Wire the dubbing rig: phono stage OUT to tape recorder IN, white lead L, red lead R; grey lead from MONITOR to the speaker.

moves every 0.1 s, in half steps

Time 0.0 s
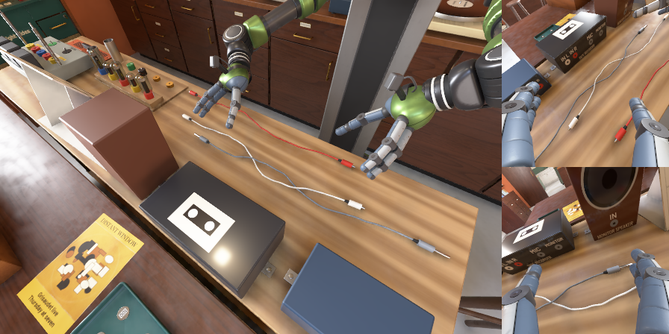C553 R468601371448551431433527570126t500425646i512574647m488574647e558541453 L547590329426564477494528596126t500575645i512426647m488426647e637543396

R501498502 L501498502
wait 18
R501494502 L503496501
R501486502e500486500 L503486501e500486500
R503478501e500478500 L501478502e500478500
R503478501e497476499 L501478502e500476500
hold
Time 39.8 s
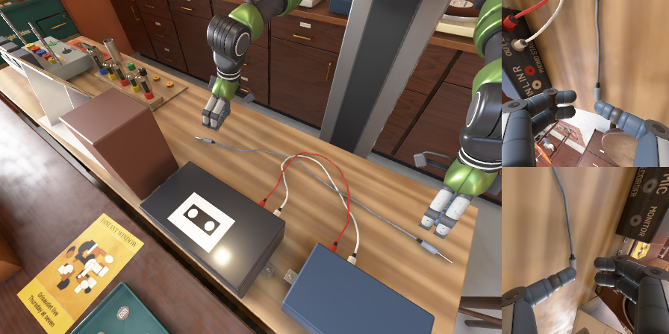C553 R466611371463580453477443421023t500480630i512519630m488519630e535540451 L581611293474585453570550551023t500520629i512480630m488480630e623540385

R466514526514522484500 L530520488509470509500
R476510519510516488500 L521514492505478506500
R487504511 L512506497
hold
hold
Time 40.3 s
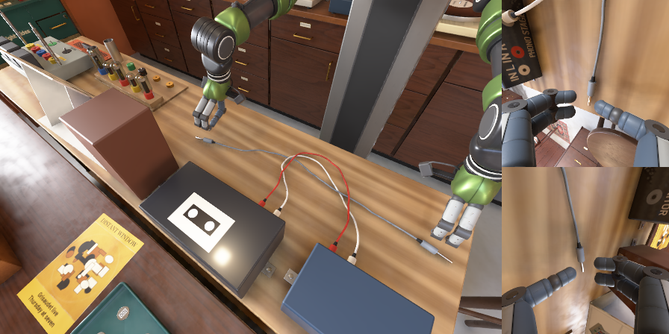C553 R461613374465585461467450420023t500480630i512519630m488519630e531540446 L584613291477585453561550561023t500520629i512480630m488480630e622540384

R501498502500500500500
hold
R500500500502500499500 L500500500502500499500
R501504497505500497500 L499502498505500496500
R500508496513500494500 L497506499509500491500
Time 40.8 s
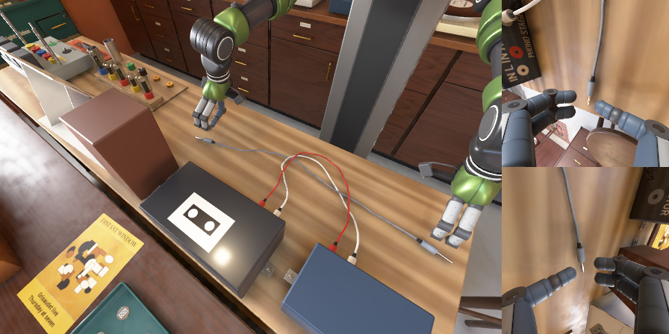C553 R461614374465586463466451419023t500480630i512519630m488519630e531540445 L584614291478586454562548562023t500520629i512480630m488480630e622540383

R498514492522500491500 L494512496516500483500
R497518488531500487500 L490518494523500475500
R495522485537498484500 L488522490530502470500
R494524483540498482500 L489524492532500469500
R495526485537498484500 L492524493529500472500
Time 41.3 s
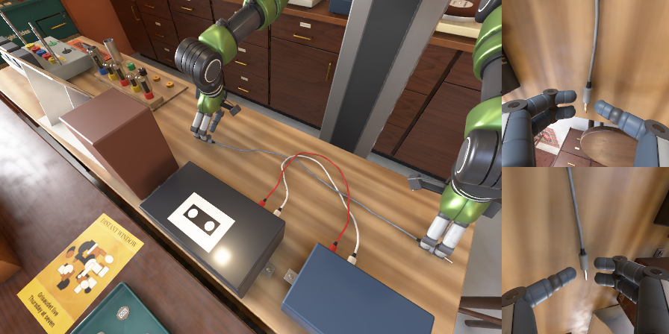C553 R461618372474595482463473411023t500480630i512519630m488519630e520538432 L582618290494595469569526567023t500520629i512480630m488480630e614539368

R497526490530500488500 L494524496523500478500
R500526496521500492500 L497526499515500486500
R503526501513500496500 L499526503509500491500
R504522503507500496500 L502522504506500495500
R502516504 L501516502
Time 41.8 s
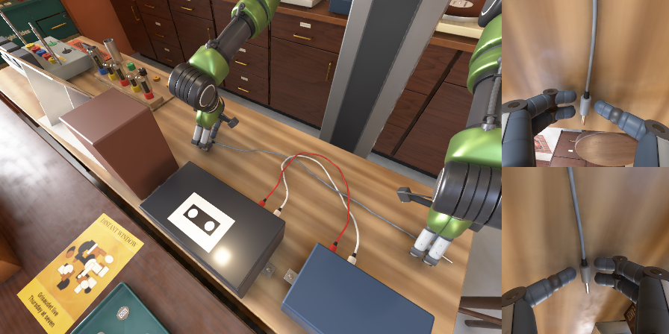C553 R460624371480598498462491408022t500480629i512519630m488519630e512533420 L582624289505598481571509570023t500520629i512480630m488480630e607536358

hold
R500506500
hold
hold
R500506500t500503501i500496500m500496500 L500504500t500497501i500504500m500504500
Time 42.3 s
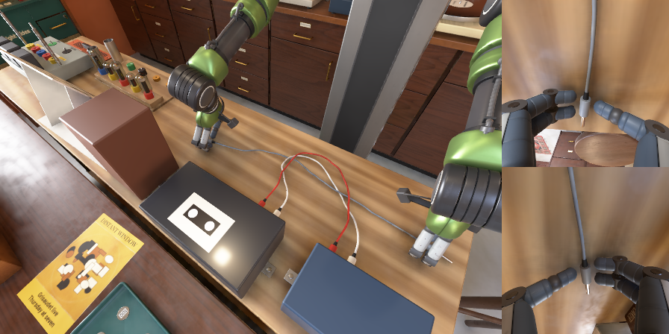C553 R460625371481598499462491408022t500480629i512519630m488519630e511533418 L582625290506598482571509570023t500520629i512480630m488480630e606535356

Rt500504501i500495500m500495500 Lt500496501
Ri500495500m500495500 Li500504500m500504500
Rt500503501i500495500m500495500 Lt500496501i500504500m500505500
R500502500t500503501i500495500m500495500 L499500498t500496501i500504500
R500500500t500503501i500495500m500495500 L500498500i500504500m500505500
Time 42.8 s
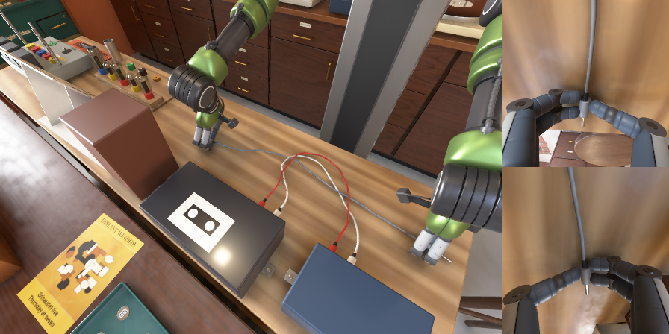C553 R460625371481598499462491408010t500486628i512513631m488512631e511533418 L582625290506598482571509570010t500513629i512486630m488486630e606535356

R501496502496500502500t500499501i500500499m500499500 L500496500495500503500t500502501i500502500m500499500
R503492501493500504500t500507495i500495496m500494496 L500490504492500506500t500493496i500505497m500505497
R505484502486500507500t500515489i500489492m500489492 L499480512486500513500t500485489i500511493m500511493
R507472501479500508500t500517487i500487492m500487491 L502470526485502519500t500483486i500513492m500513492
R504466503476496510500t500511494i500489495m500490494 L507466550480504523500t500489492i500510494m500511494
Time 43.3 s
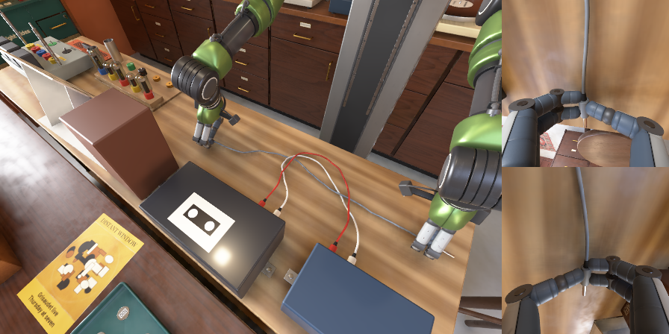C553 R461622370477597490463482409004t500490625i512512630m488511630e515535424 L581621291498597475570520568005t500509625i512488630m488487630e611538363

R498464501473492513500t500510495i500488494m500489494 L511470577478506524500t500490494i500511494m500512494
R490466498474486515500 L514476602478510524500t500489494i500512493m500513493
R484468495473482518500m500488493 L516482619479512526500t500487492i500514492m500514492
R479470493473480518500 L519486629479514526500
R479472493473478518500 L518488632481514525500
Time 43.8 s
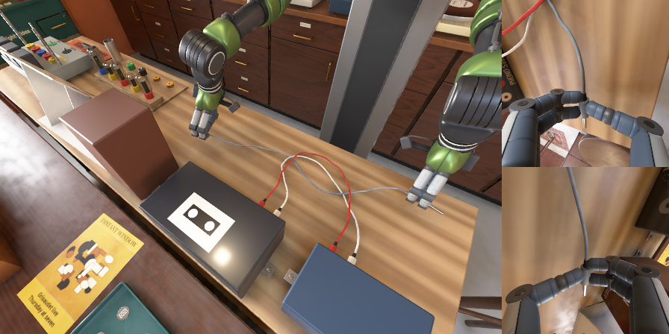C553 R458615369470591470475463411004t500490626i512511630m488511631e523539435 L584617312480590462570541559004t500509625i512488630m488488630e629539393

R479470494475478517500 L513488630480516523500t500485490i500515491m500516491
R480470496475478517500 L504488625483518524500t500484489i500516490m500517490
R479472499474476515500 L485488614485524523500t500486491i500515491m500515491
R481474503475474512500 L466490604488530521500t500484489i500516490m500517490
R482472504473474509500 L445490592490536521500
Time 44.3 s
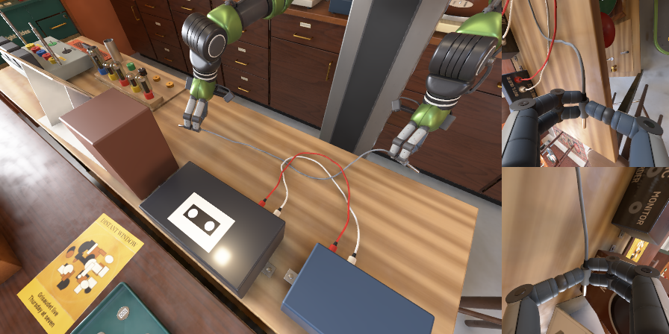C553 R453608368468578446498442418004t500490626i512511630m488511631e529540443 L581614340457579456569560540004t500509625i512488631m488487631e652529410

R484474508475472508500 L432492584492540520500
R482474509477472507500 L425492579493542517500
R483476511480470505500 L420492573495544516500
R483478511486468503500 L413490563497544513500
R484482512489466501500 L404488549498546510500
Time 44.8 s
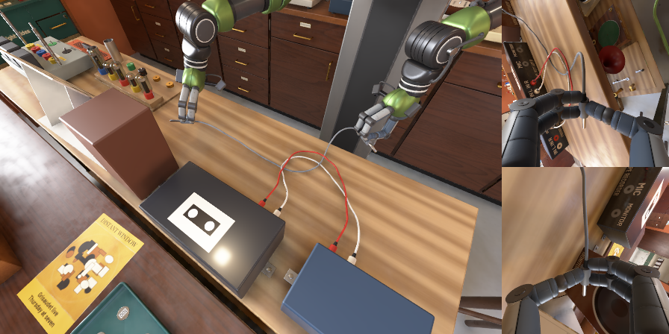C553 R450603369480567429517431430004t500490626i512511630m488511631e532540447 L563612356436571470570570514004t500508625i512488631m488487631e664528394

R482484513494464501500 L395486536500546504500t500485490m500516490
R482488513497462499500 L391484527501546502500t500489493i500513492m500514492
R484490512503462501500 L387484520500544500500t500490494i500512493m500513493
R485492510507464501500 L385484514500544500500
R487496509511466504500 L380482505500542500500t500489494
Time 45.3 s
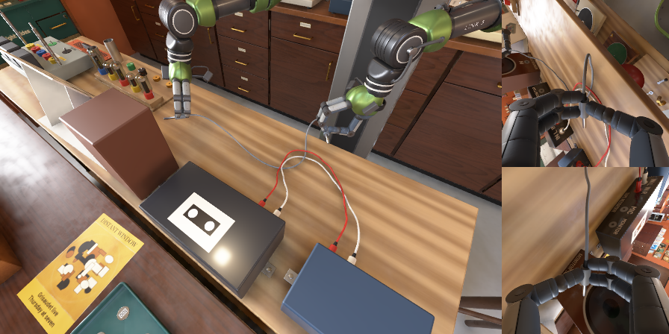C553 R446601371501568426536431437004t500490626i512511630m488511631e527540444 L538609362429570493570571490004t500509626i512488631m488488631e649535387

R488498508513466505500 L377480500500540500500
R488500508515466504500 L374480493500538500500
R488498508518466505500 L373480491500536500500
R487500506518466505500 L371480487500536500500
R488500503519468506500 L372478489500536500500
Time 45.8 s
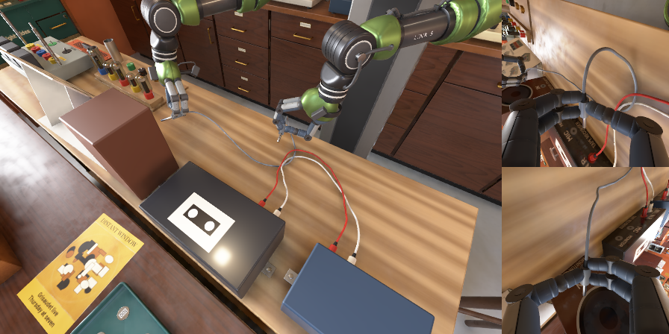C553 R444601373516576437554440441004t500490626i512511631m488511631e520539440 L510605361430570514564571471004t500509626i512488631m488488631e623540381

R487502502520468508500 L371478487500536500500
R488504499521470512500 L375480486500534500500
R488504499521470512500 L382484478499532503500t500487492i500514492m500515492
R487504497520472513500 L394490465497528504500t500485490i500515490m500516490
R487504497520472513500 L411498450496522506500t500484488i500517489m500518489
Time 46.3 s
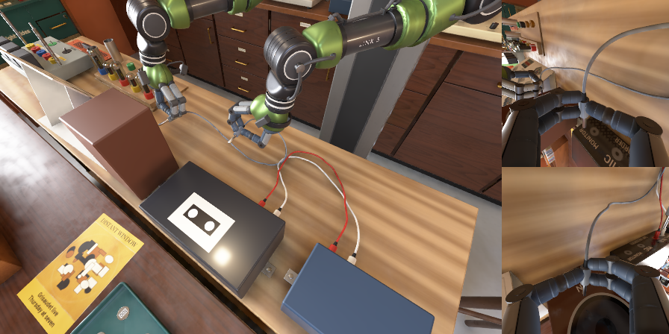C553 R441603373522585453570452446004t500490626i512511631m488511631e514537436 L485602357434569529555571456004t500509626i512488631m488488631e594536373

R490504498519474511500 L431504440495516507500
R493502499515478508500 L451508446495510507500
R497500499510486506500 L471506459495506504500
R500500500506492504500 L487502478
Lt500486491i500515491m500515491
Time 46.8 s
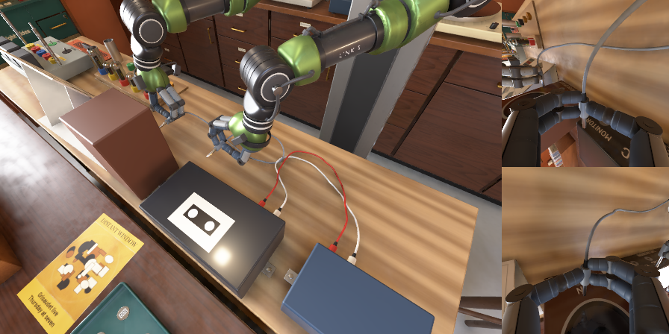C553 R439604373523591466580462453004t500490626i512511631m488511631e511536433 L474603347434568533549572450004t500509626i512488631m488488631e581530366

L502498499498500501500t500489493i500512492m500513492
hold
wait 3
L504498498
R504496498
hold
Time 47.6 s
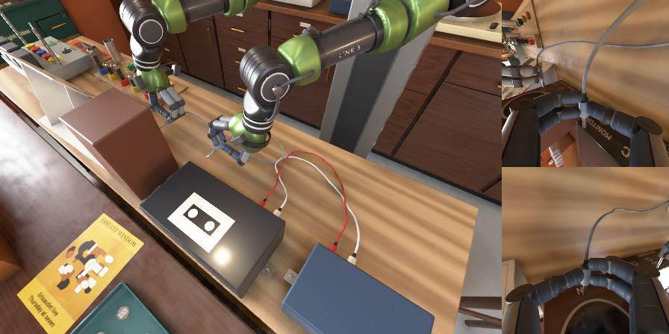C553 R439604373523591466580462453004t500490626i512511631m488511631e511536432 L474603346434568533548571449004t500509626i512488631m488488631e581530366

hold
R503498501
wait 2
R503504501 L503504501
R503516501e500518500 L503516501e496516497
R503534501e500536500 L503534501e496534497
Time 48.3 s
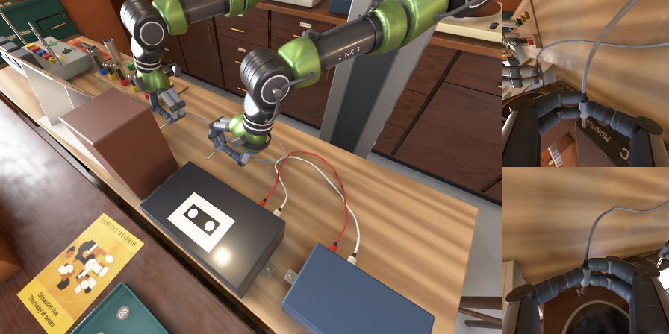C553 R439606373523591466580462453004t500490626i512511631m488511631e511537432 L474605346434568533548571449004t500509626i512488631m488488631e581530366

R503550501e500550500 L503550501e496550497
R503554501e499552498 L502554499e496552497
R502550499e499552498 L502550499e499552498
R502534499e500544500 L502536499e499544498
hold
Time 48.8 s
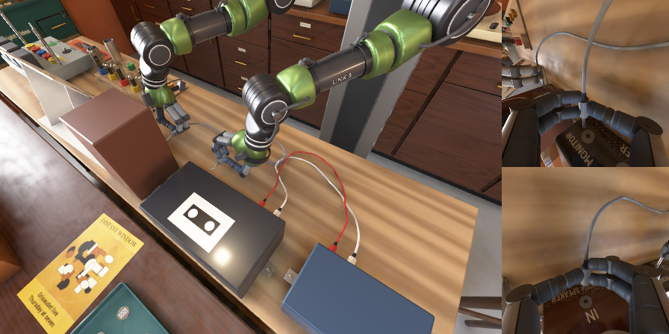C553 R439616373523591466580462453004t500490626i512511631m488511631e511548432 L474616346434568533548571449004t500509626i512488631m488488631e581541366

hold
hold
hold
R503500501
L503498501
R502500499 L502498499
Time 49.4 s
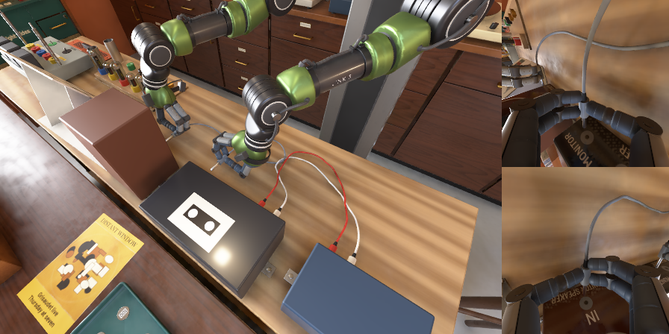C553 R439616373523591466580462453004t500490626i512511631m488511631e511549432 L474616346434568532548571449004t500509626i512488631m488488631e581542366

R499498494498498501500 L499500494501498502500
R496498487 L496500487
R491498478499496503500 L491500478501496502500
R489498474499496503500 L488500475
R489500477 L489500477
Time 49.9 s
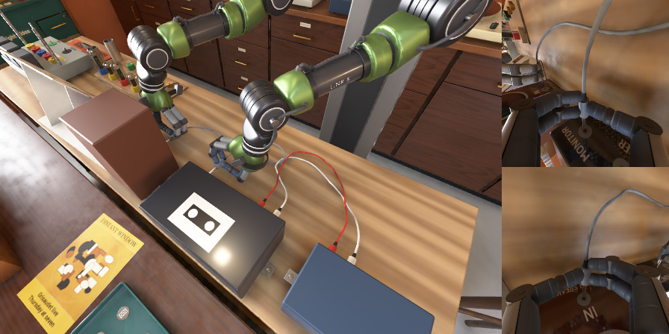C553 R437616369523591466581463455004t500490626i512511631m488511631e509548430 L472616342433567532549572451004t500509626i512488631m488488631e578541364

R488498479 L488500479500498500500
R488498479 L488498479
R484496477 L484496477
R484498477 L486498476
R484498477 L487498478
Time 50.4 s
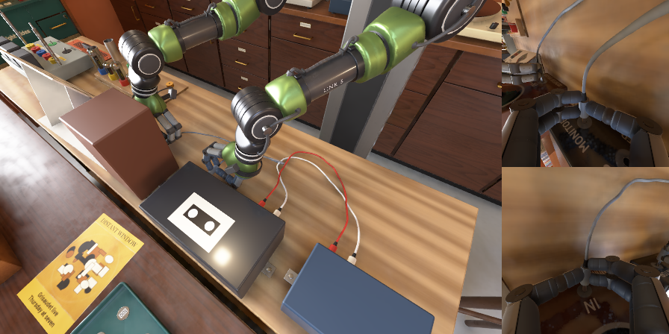C553 R434617364523591466581463455004t500490626i512511631m488511631e505546427 L468616338433567531549572451004t500509626i512488631m488488631e573537361

R484496477t500513492i500486492m500486492 L487498478t500487491i500514491m500515491
R487498478t500515491i500485491m500485491 L485498478t500485490i500516490m500516490
R483496475t500516488i500483489m500483489 L483498475t500484488i500517489m500518489
R481496471t500516489 L481498476
R483496475 L484498477
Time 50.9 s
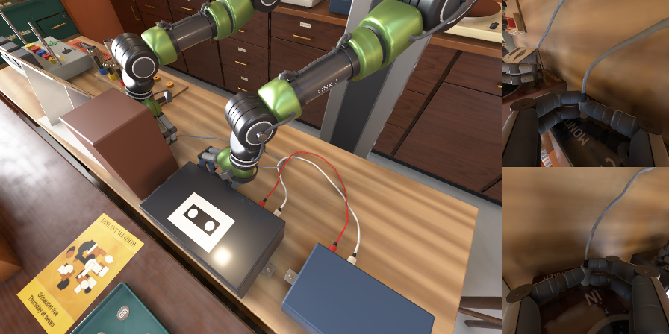C553 R431617361523591466581463455004t500490626i512511631m488511631e501544423 L466617335433567532549572451004t500508625i512488631m488487631e567533357

R488496479 L489496481
hold
hold
hold
R490496485 L490496485
R494496487 L492496488
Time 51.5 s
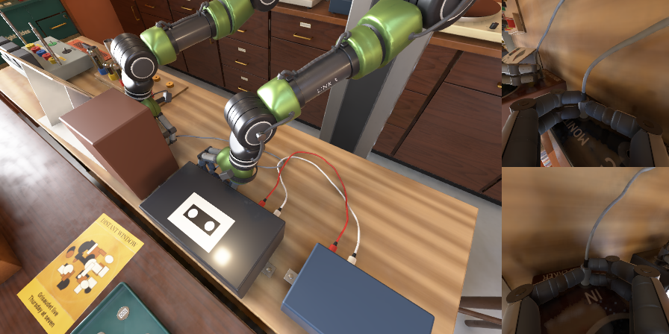C553 R431617361523591466581463455004t500490626i512511631m488511631e500543423 L466616335433568531549572451004t500508626i512488631m488487631e567532357

R496498493 L496498493
R501498497 L502498499
R503498501 L503498501
R504498503 L506498504
hold
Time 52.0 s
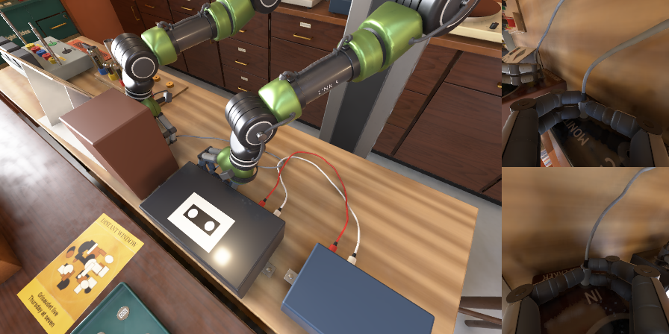C553 R431617361523591465581463455004t500490626i512511631m488511631e501544424 L466616335433567531549572451004t500508626i512488631m488487631e569534358

hold
hold
Rm500483489 L504500500t500484489m500517489
R502500499t500507495i500492494m500492494 L502500499t500493495i500508494m500509494
Rt500490503i500508500m500508500 Lt500511502i500492499m500493499
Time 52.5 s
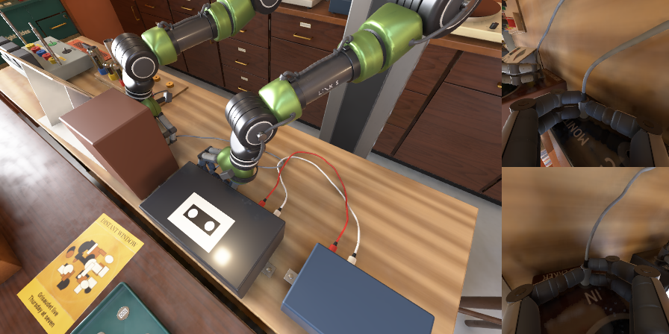C553 R431617361523591465581463455005t500490625i512512630m488511630e502544424 L466616335433567531549572451004t500509626i512488631m488487631e569534358

R503498501t500478505i500517501m500517501 L504498500t500522505i500481501m500483501
R505496506t500475506i500520502m500520502 L510496502t500524506i500480502m500480502
R508490512t500483503i500516501m500516501 L516490505t500518503i500485501m500484501
R511482522t500493500 L526484507t500508501i500493500m500492500
R515476531t500499500 L533476508m500497500
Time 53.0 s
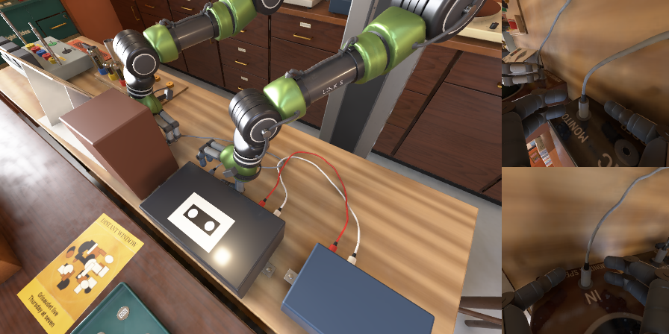C553 R432616363523591466581463455049t500465631i512532632m488532632e503545425 L468616335433567531549572451050t500534631i512468632m488467632e572536360

R519466539i500501500m500501500 L542470513
R523460547 L547464519
R528452553 L553456530
R535444558 L555448540
R542438562 L558442550
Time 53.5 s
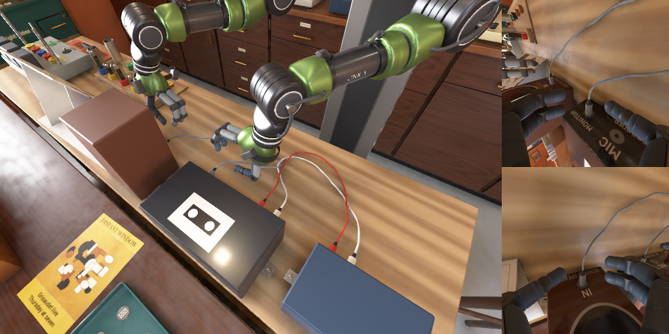C553 R437606375522591465581463455050t500466631i512533632m488533632e511549433 L479606341433567531549572451051t500534631i512467632m488467632e586545366

R543434566 L560438553
R542436564 L558440554
R541440560 L553444550
R532452547 L542456540
R523466533 L529468528
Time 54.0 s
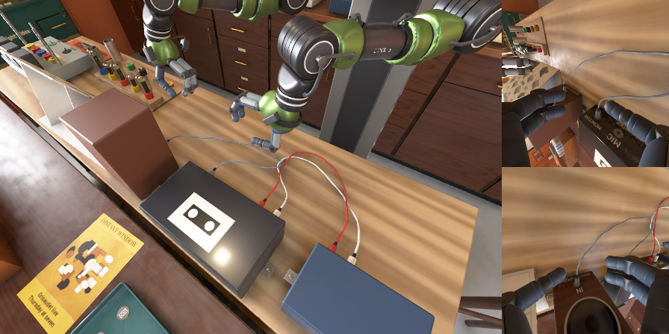C553 R446593387522591465582463455050t500466631i512533632m488533632e521552441 L490594352433567531549572451051t500534631i512467632m488467632e599550373

R513482518 L516484514
hold
L503498501
hold
hold
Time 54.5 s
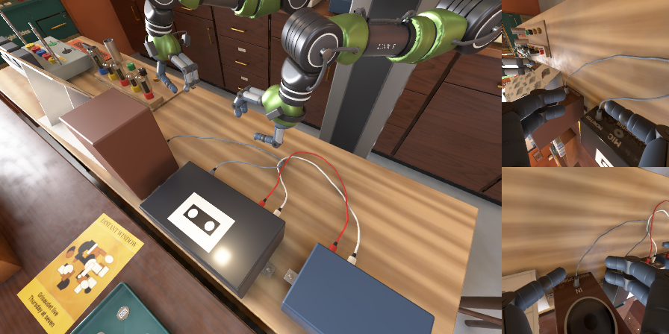C553 R446592389523591465581463455050t500466631i512533632m488533632e522552441 L491593353433567531549572451051t500534631i512467632m488467632e601550374

hold
hold
hold
hold
hold
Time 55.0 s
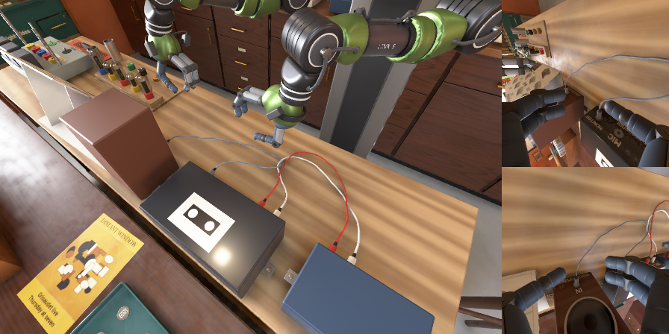C553 R447592389523591465581463455050t500466631i512533632m488533632e522552441 L491593353433567531549572451051t500534631i512467632m488467632e601550374

done
